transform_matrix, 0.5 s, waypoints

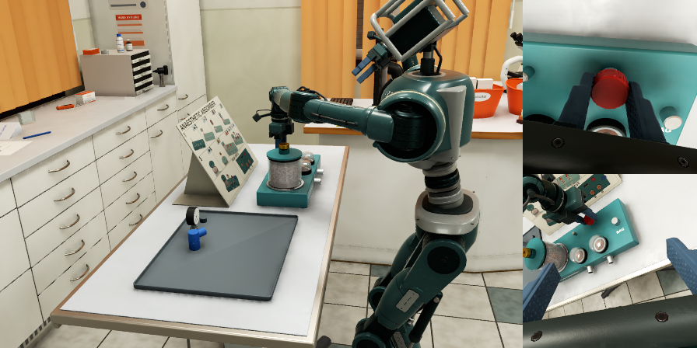R 286 -315 333, 67 32 -67, 4 -92 -39, 110. L 511 -113 86, 0 1 -100, 1 -100 -1, 34. Base. Camera -91 1487 659, 37 -86 -35, -93 -38 -4
right matrix: 0.744 0.041 0.667 0.286 -0.234 -0.919 0.317 -0.315 0.626 -0.391 -0.674 0.333; gripper: 0.110
left matrix: 1.000 0.011 -0.003 0.511 0.011 -1.000 0.008 -0.113 -0.003 -0.008 -1.000 0.086; gripper: 0.034
base: 0.000 0.000 0.000

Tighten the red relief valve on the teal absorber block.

right matrix: 0.744 0.040 0.667 0.287 -0.234 -0.919 0.317 -0.315 0.626 -0.391 -0.675 0.333
left matrix: 0.516 -0.857 -0.006 0.511 -0.857 -0.516 0.004 -0.112 -0.007 0.003 -1.000 0.086; gripper: 0.001
